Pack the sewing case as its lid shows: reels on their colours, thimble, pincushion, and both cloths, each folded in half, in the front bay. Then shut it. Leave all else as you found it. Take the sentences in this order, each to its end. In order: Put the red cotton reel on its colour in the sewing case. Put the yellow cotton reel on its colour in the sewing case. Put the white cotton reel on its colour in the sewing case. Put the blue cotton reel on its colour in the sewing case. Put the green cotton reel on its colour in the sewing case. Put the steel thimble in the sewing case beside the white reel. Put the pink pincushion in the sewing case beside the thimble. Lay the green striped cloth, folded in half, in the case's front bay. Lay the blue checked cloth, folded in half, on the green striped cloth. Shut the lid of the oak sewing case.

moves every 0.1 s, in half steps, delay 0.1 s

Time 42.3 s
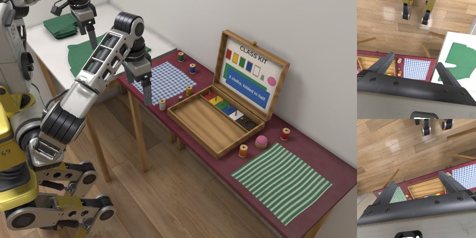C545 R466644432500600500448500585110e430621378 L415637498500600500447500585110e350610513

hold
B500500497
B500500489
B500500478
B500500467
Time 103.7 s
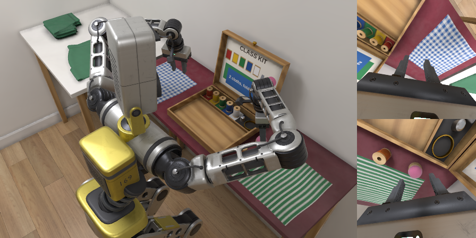C545 R575712450517598495524500597064e568651381 L493692527509598516411501546040e420645529

L442490539503518500500
L463492526501512501500
L480496514501506501500
hold
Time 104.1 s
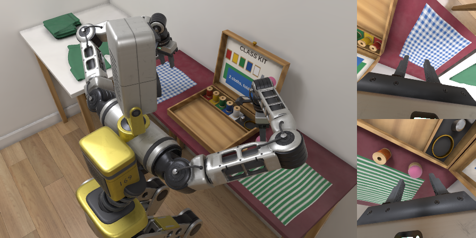C545 R575712450517598495524500597064e568651381 L482690535512598516418501557040e406651530

L499500501
hold
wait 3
L500500503
hold
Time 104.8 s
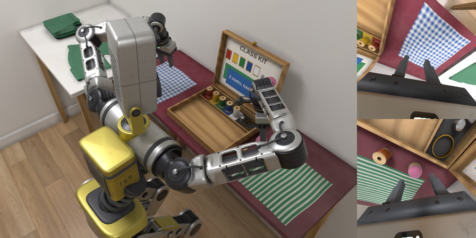C545 R575712450517598495524500597064e568651381 L482690535512598516418500557040e405652530

hold
hold
R499520499
R497540497
R497548497
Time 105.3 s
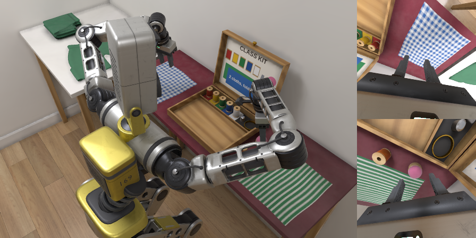C545 R575712450517598496524500597064e568651381 L482690535512598516418500557040e405652530

R499542499
R500524500
hold
R500500500
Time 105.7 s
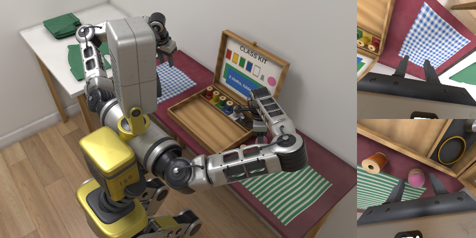C545 R575722450517598495524500597064e569655382 L482690535512598516418500557040e405652530

R500500500501500501472
hold
hold
hold
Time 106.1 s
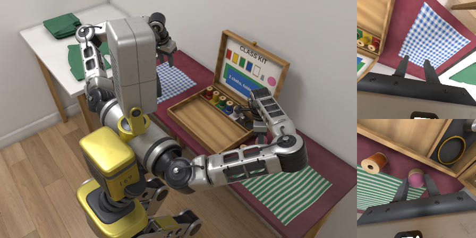C545 R575722450517599496524500597041e569655381 L482690535512598516418500557040e405652530

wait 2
R499472501e493482501
R497442509
R492426534499502499500
R485432561499504499500
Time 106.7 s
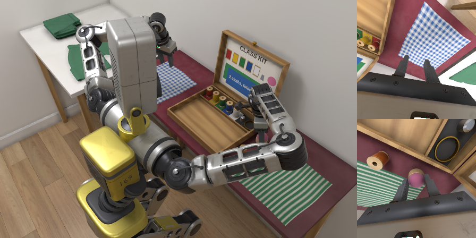C545 R574716451516599496524500597041e568652381 L482690535512598516418500557040e405652530

R479450581500506500500
R477472586500506500500
R481508571500506500500
R488538547
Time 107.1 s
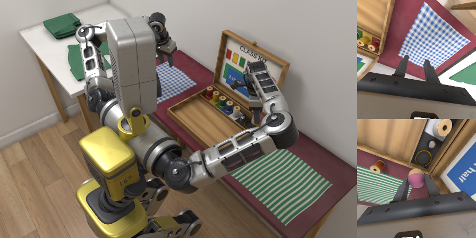C545 R570705466516599495528501596041e564647397 L482690535512598516418500557040e405652530

R495550523
R497548509e503512511
R499530501
hold
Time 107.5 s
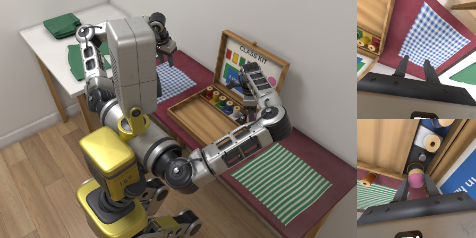C545 R569713473516598494529501596041e563651405 L482690535512598516418500557040e405652530

hold
hold
hold
R499508499
R496518499
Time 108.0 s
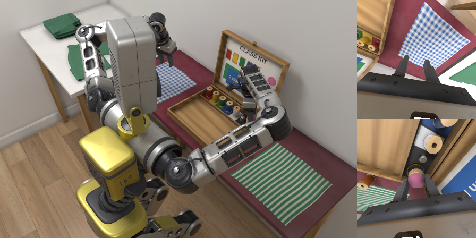C545 R568715473516598495529500596041e563651405 L482690535512598516418500557040e405652530

R497524500
R500522500
R500514500
hold
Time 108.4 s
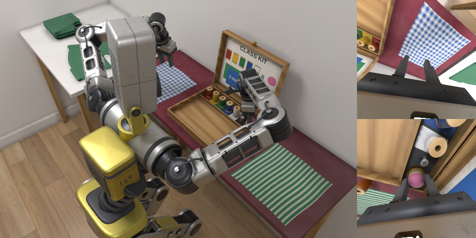C545 R568720473516598494529500596041e564652405 L482690535512598516418500557040e405652530

hold
R500500500500500500510
R500500500500500500506
hold
hold
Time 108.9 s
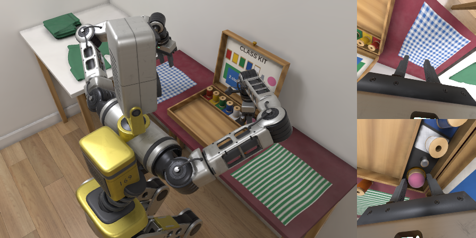C545 R568720473516598495529500596047e564653405 L482690535512598516418500557040e405652530

R500496500
R499476499
R499454499
R491438494
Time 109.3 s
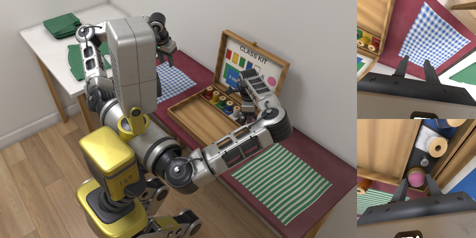C545 R568718473516598495529500596047e564652405 L482690535512598516418500557040e405652530

R486434489
R482440487
R484452487
R490472493
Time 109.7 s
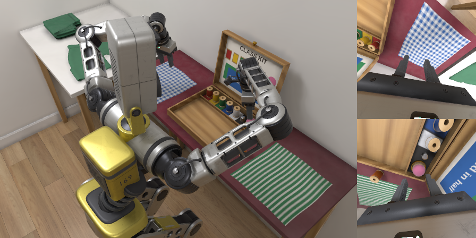C545 R565705471517598495529500596047e562646402 L482690535512598516418500557040e405652530

R497490497
hold
hold
B500500495
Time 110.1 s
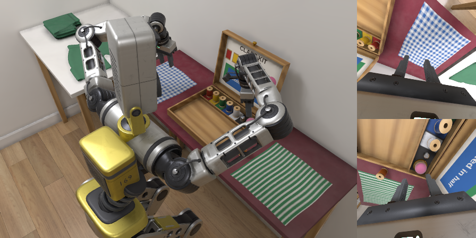C545 R564701470516598495529500596047e562645401 L482690535512598516418500557040e405652530

B500500483
B500500466
R501502496 L501500499 B500500450
R501500496500502500500 L503500497 B500500440
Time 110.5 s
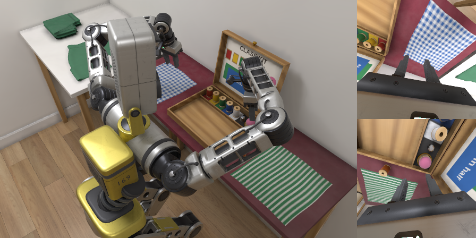C545 R568701462516598493536500593047e561645395 L490690533513598515422500563040e411652532

B500500436
R500500500 B500500439
B500500447
B500500461
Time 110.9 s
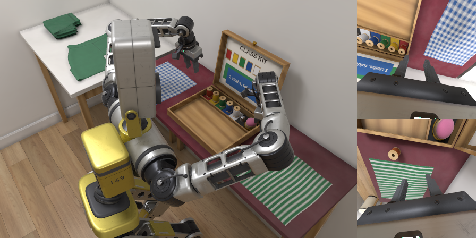C545 R575701439514598491553500585047e556645375 L512690524515598513435500576040e434652538

R499500501 B500500478
R499500504 L499500501
L497500503
hold
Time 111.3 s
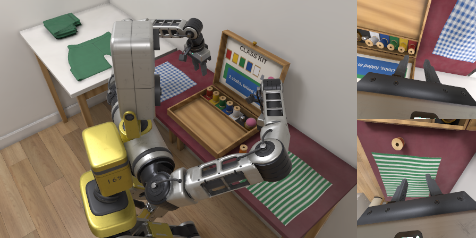C545 R576701432514598490558500581047e552645368 L518690520516598512440500580040e444652539

hold
hold
R510504482503504503493 L507504487499494501500
R522508460506508506500 L517508472497486500500
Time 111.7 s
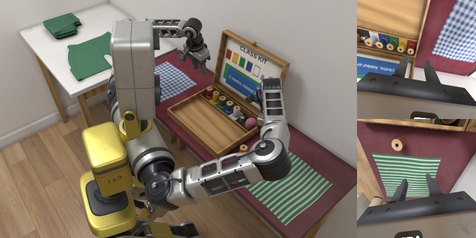C545 R576701432514599490558500581047e552645368 L518690520516598512439500579040e443652539

R538514436509512508500 L529510450494476500500
R545518420511514511500 L536514435493468501500
R549520413511516511500 L540516428493466501500
R550520412511518511500 L542516426492466500500e561468470
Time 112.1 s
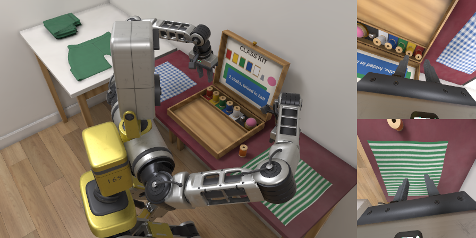C545 R584704418506600496566499575040e553649355 L524692509513599511425502566040e452648537

R550518412511518511500 L540516428492464500500
R550518412513518513500e490524445 L540516428492464500500
R550518415510516513500 L540518428492466500500
R546520422510516510500 L540516430492464500500
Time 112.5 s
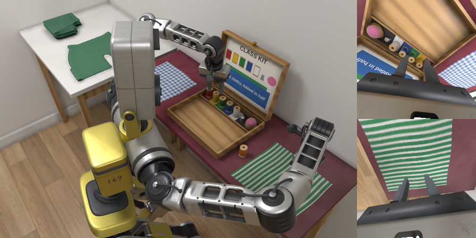C545 R595708399497600505575499566040e552656341 L533696493510599508410505543040e466641529

R531534446507510507500 L542516429492464500500
R515540476503504503500 L542516426490466502500e558488453
R504528493 L540516428492466500500
R501510499 L540518428492464500500
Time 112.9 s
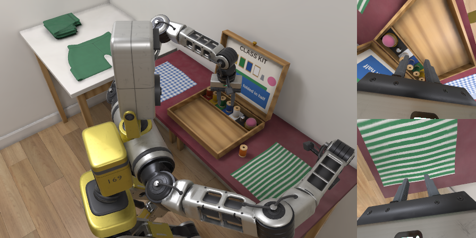C545 R601715389493599510579500561040e551661336 L542700477507600504402506518040e480639520

L540518428492464500500
L542516429492466500500
L540516428492466500500
L543516427492466500500e543504439
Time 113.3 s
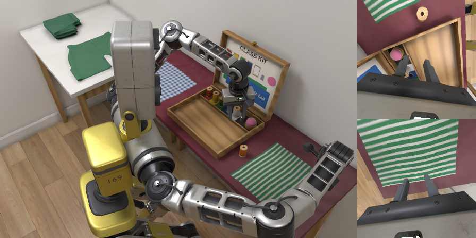C545 R601716389493599509579500561040e551662336 L551703461506600500401506491040e491639508

L543516427492464500500
L542516429492464500500
L540516428492466500500
L542516426492466500500
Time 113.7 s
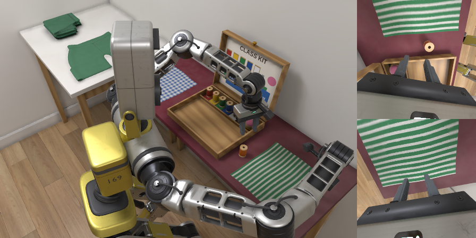C545 R601716389493599509579500561040e551662336 L561707446506600495407503464040e501641495

L543516427492464500500
L540520430492466500500
L528532452494478500500
L514542477499490499500
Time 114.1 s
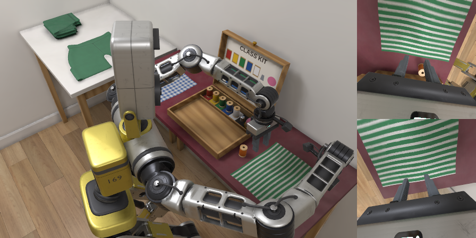C545 R601716389493599509579500561040e551662336 L569711430506599491419500442040e508647480

L506530494499496499500
L501510499
hold
hold
hold
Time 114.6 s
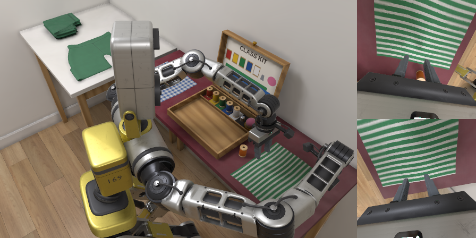C545 R601716389493599509579500561040e551662336 L570716429507599490420500439040e510651478

R500518497500502500500 L501518499
R501538496 L503538497
R501542496 L501542496
R501534499 L501534496
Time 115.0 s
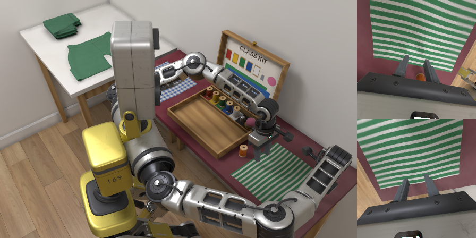C545 R601721388493599509580500560040e551663335 L571721428507599490420500439040e511653478

R501528499 L500528500
R501526499500500500488 L501526501500500500488
R500516497 L501516499
R503506497500500500488 L503506497500500500488
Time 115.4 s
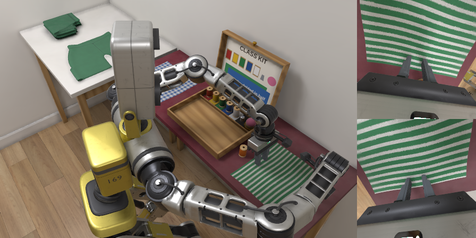C545 R601727388493599509580500560028e552666335 L571727428507599490420500440028e512656477

R504504496 L504506496
R506504494500500500492 L503506494500502500492
R506504494500500500492 L504506493500502500492
R504504493500500500495 L504506493500500500500
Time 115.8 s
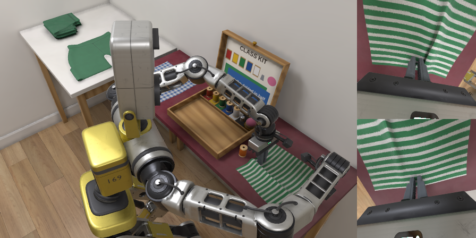C545 R602727388493599510580500561006e552666335 L571727428507599491420500440008e513656477

R504504493 L504508493
R504504493 L503508494
R506504494 L504506493
R506504494 L504508493
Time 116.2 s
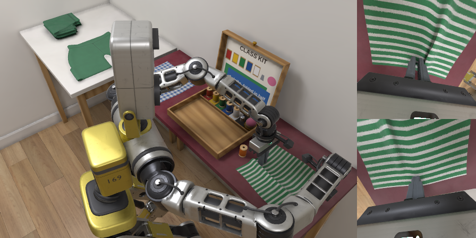C545 R602727387493599510579500561000e552666335 L572727427507599491420500439008e513657475

L503508494
hold
hold
R507494490500502500540
R511488483
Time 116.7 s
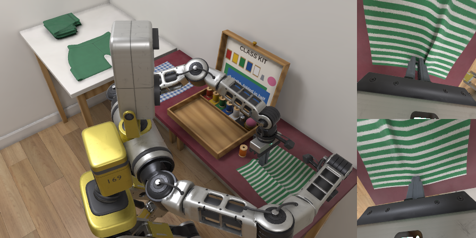C545 R603727386493599510579500561000e552666335 L572727426507599491420500439008e513657475

R510498487
R504514496500500500489
R503514500
R500506503500500500487
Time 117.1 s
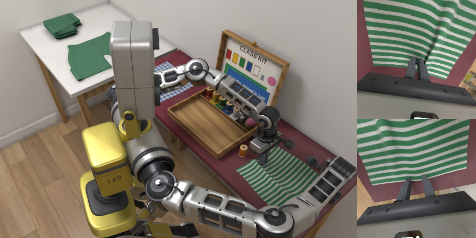C545 R604727384493599510580499560028e551667334 L573727426507599491420500439008e513657475

R499504504
R496504504499498501492
R496504504499498501492
R496504504500500500495
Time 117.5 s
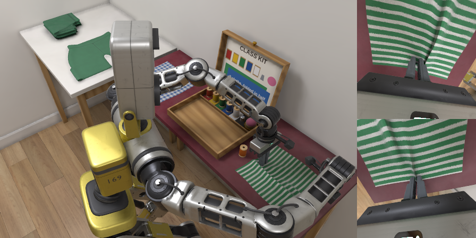C545 R604727384493599509580500560006e552667334 L573727426507599491420500439008e513657475

R497504506
R497504506
R496504507
hold
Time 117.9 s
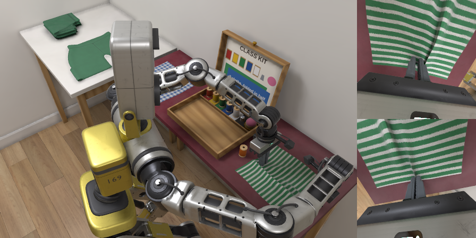C545 R603727385494599510580499560002e551667334 L573727426507599491420500439008e513657475

R499504504
hold
hold
hold
R497480500e499486501 L497484494e494484494
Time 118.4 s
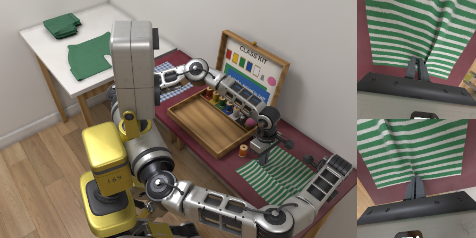C545 R603727386494599510580499560002e552666334 L573727426507599491420500439008e513657475

R496452499 L494456494
R491422497500498500500 L491424494500500500495
R491406497 L490406496500498500500
R491400497 L490400496
